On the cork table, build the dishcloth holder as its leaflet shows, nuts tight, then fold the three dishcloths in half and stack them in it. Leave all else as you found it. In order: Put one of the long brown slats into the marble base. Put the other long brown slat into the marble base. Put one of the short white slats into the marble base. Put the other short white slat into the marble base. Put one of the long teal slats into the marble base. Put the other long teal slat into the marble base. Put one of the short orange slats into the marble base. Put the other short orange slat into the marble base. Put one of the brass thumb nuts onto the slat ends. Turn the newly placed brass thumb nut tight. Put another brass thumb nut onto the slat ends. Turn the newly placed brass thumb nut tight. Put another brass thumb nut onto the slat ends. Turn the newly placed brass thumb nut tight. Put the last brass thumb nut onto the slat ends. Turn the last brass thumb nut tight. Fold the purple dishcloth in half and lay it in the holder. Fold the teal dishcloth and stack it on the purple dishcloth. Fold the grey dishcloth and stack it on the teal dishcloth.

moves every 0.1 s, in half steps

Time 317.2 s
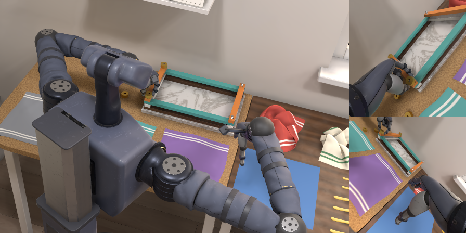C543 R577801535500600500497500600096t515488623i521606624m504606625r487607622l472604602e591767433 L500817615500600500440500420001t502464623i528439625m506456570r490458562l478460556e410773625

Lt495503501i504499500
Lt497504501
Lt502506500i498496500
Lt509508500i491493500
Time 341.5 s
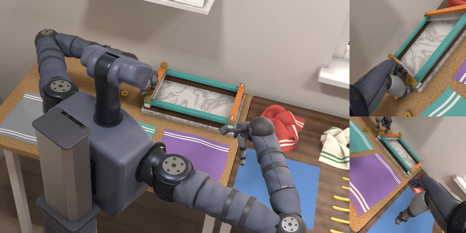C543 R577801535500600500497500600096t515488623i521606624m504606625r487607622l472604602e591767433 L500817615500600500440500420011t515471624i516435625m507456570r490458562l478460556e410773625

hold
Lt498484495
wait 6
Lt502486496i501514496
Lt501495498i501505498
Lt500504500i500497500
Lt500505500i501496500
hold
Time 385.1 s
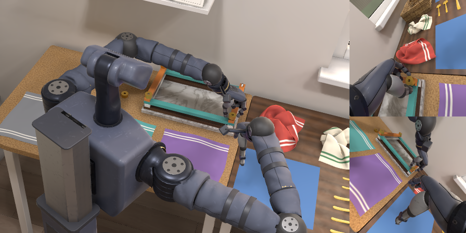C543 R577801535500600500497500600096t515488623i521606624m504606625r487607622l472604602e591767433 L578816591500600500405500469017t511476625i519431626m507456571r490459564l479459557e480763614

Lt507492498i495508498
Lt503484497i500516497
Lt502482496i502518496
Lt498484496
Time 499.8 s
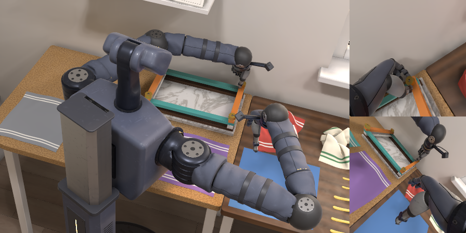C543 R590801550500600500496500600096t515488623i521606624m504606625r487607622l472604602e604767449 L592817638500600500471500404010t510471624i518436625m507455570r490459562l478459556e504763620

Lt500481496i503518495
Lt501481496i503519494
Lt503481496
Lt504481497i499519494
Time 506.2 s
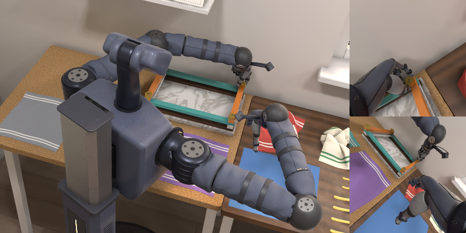C543 R590801550500600500496500600096t515488623i521606624m504606625r487607622l472604602e604767449 L592817638500600500471500404001t502464624i528441625m507455570r490459562l478459556e504763620

Lt496503500i504498500
Lt497504500i503497499
Lt502507500i498494500
Lt509508500i490492500
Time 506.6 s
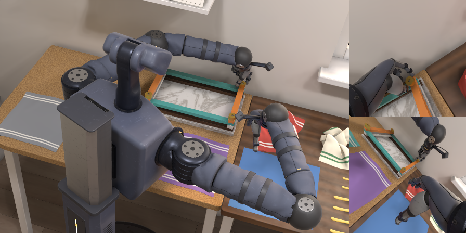C543 R590801550500600500496500600096t515488623i521606624m504606625r487607622l472604602e604767449 L592817638500600500471500404006t499468624i531438625m507455570r490459562l478459556e504763620

Lt514508500i486493500
Lt513504500i487497500
Lt508497499i493504499
Lt504487498i498513498
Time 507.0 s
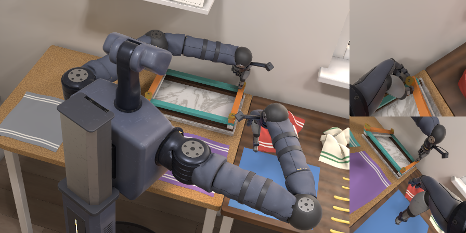C543 R590801550500600500496500600096t515488623i521606624m504606625r487607622l472604602e604767449 L592817638500600500471500404015t514474624i516433625m507455570r490459562l478459556e504763620

Lt503482496i502518496
Lt499483496i503517495
Lt498483496
hold
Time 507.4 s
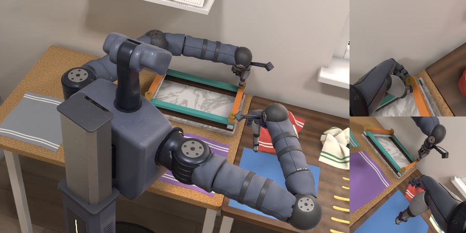C543 R590801550500600500496500600096t515488623i521606624m504606625r487607622l472604602e604767449 L592817638500600500471500404011t513471624i516436625m507455570r490459562l478459556e504763620

Lt498482495i503517494
Lt499481495i504518494
Lt499480496i504518495
Lt500480496i503518494
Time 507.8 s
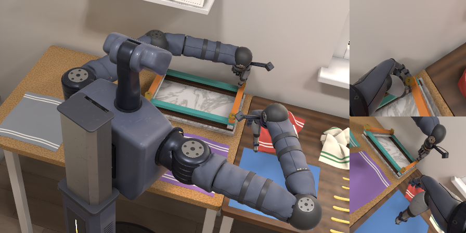C543 R590801550500600500496500600096t515488623i521606624m504606625r487607622l472604602e604767449 L592817638500600500471500404008t508470624i522437625m507455570r490459562l478459556e504763619

Lt502480496i501519494
hold
Lt496498500i502503500
Lt495501500i503499500
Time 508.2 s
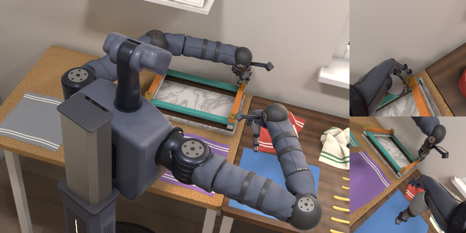C543 R590801550500600500496500600096t515488623i521606624m504606625r487607622l472604602e604767449 L592817638500600500471500404002t502465624i529441625m507455570r490459562l478459556e504763620

Lt496503500i503498500
Lt500505500i500496499
Lt507508500i494493500
Lt513508500i487493500
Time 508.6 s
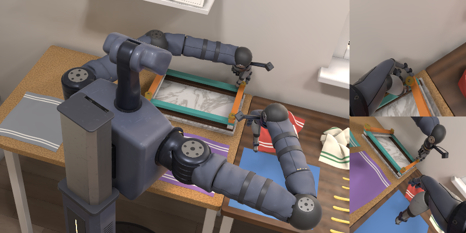C543 R590801550500600500496500600096t515488623i521606624m504606625r487607622l472604602e604767449 L592817638500600500471500404009t500470624i529436625m507455570r490459562l478459556e504763620

Lt514506500i486495500
Lt510500499i491501499
Lt506491498i497510498
Lt503483497i501517497
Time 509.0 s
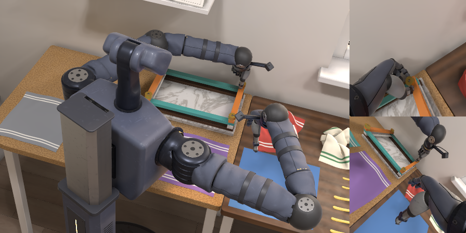C543 R590801550500600500496500600096t515488623i521606624m504606625r487607622l472604602e604767449 L592817638500600500471500404013t514473623i516434625m507455570r490459562l478459556e504763620

Lt498482496i502518496
hold
Li503517494
Lt499483495
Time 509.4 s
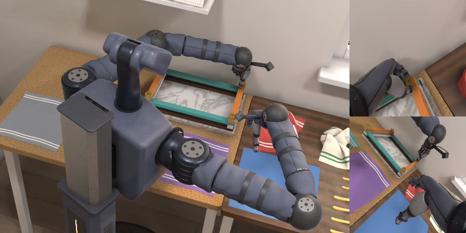C543 R590801550500600500496500600096t515488623i521606624m504606625r487607622l472604602e604767449 L592817638500600500471500404011t512471624i516436626m507455570r490459562l478459556e504763620

Lt499481495i504518494
Lt499480496i504518494
Lt499480496
Lt501480496i501519494
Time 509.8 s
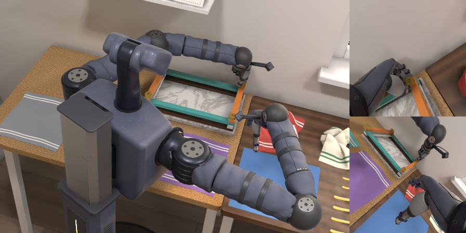C543 R590801550500600500496500600096t515488623i521606624m504606625r487607622l472604602e604767449 L592817638500600500471500404007t506469624i524437626m507455570r490459562l478459556e504763619

Lt503480496i498519494
Lt496497500i503504500
Lt496500500i503501500
Lt495502500i504499499
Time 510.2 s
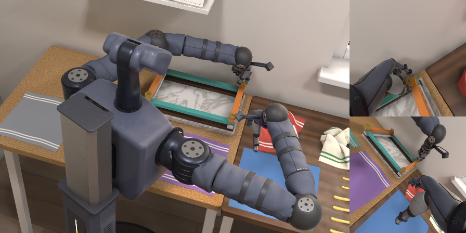C543 R590801550500600500496500600096t515488623i521606624m504606625r487607622l472604602e604767449 L592817638500600500471500404004t500466624i529440626m507455570r490459562l478459556e504763620

Lt498503500i501498499
Lt504506500i496494500
Lt511508500i490493500
Lt515507500i486494500
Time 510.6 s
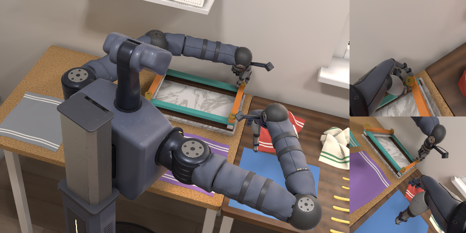C543 R590801550500600500496500600096t515488623i521606624m504606625r487607622l472604602e604767449 L592817638500600500471500404011t503471624i527435625m507455570r490459562l478459556e504763620

Lt512503500i489498500
Lt507494499i494506499
Lt503486497i499514497
Lt502482496i502518496
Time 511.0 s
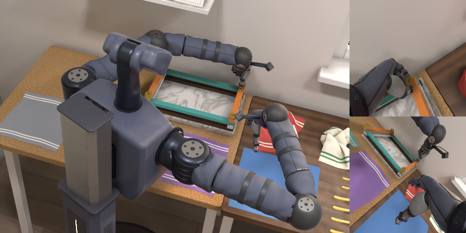C543 R590801550500600500496500600096t515488623i521606624m504606625r487607622l472604602e604767449 L592817638500600500471500404012t514472624i516435625m507455570r490459562l478459556e504763620

Lt498483495i502517495
Li503517495
Lt498483495
Lt498482495i504517494
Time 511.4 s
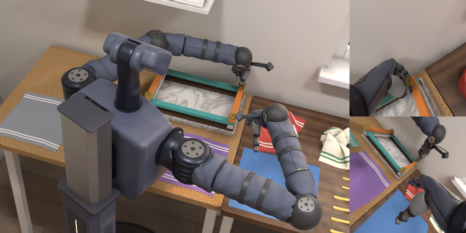C543 R590801550500600500496500600096t515488623i521606624m504606625r487607622l472604602e604767449 L592817638500600500471500404011t512471624i517436625m507455570r490459562l478459556e504763620

Lt498481496i504518494
Lt499480496i504518494
Lt500479496i503519494
hold
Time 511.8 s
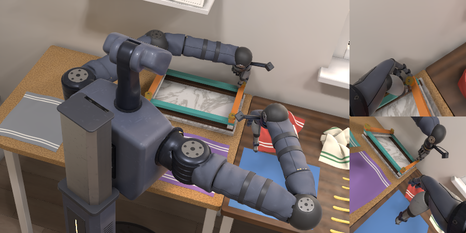C543 R590801550500600500496500600096t515488623i521606624m504606625r487607622l472604602e604767449 L592817638500600500471500404006t504468624i526438625m507455570r490459562l478459556e504763619

Lt504480496i498519494
Lt496498500i502502500
Lt495502500i503499500
Lt496503500
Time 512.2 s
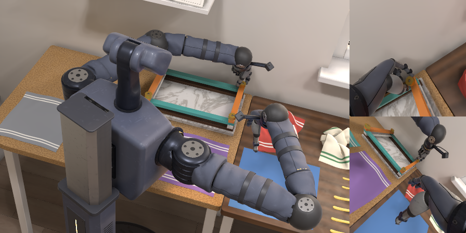C543 R590801550500600500496500600096t515488623i521606624m504606625r487607622l472604602e604767449 L592817638500600500471500404004t499466624i530440625m507455570r490459562l478459556e504763620

Lt501506500i498496500
Lt508508500i492493500
L498500499t514508500i487492500
Lt514506500i487495500
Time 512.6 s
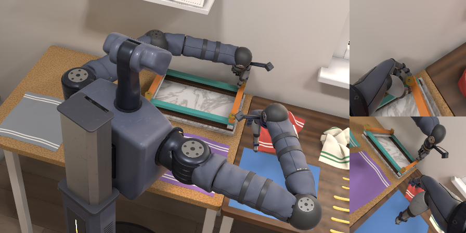C543 R590801550500600500496500600096t515488623i521606624m504606625r487607622l472604602e604767449 L592817638500600500471500404015t508474624i521432625m507455570r490459562l478459556e504763620

Lt509498499i492502499
Lt505489498i498512498
Lt502482496i501518496
L500500500t498483496i502518495
Li503518495
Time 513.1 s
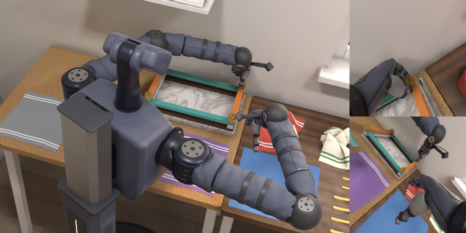C543 R590801550500600500496500600096t515488623i521606624m504606625r487607622l472604602e604767449 L592817638500600500471500404011t514471624i515435625m507455570r490459562l478459556e504763620

Lt498483495i504518494
Li504518494
Lt499482496i504518494
Lt499481496i504519494
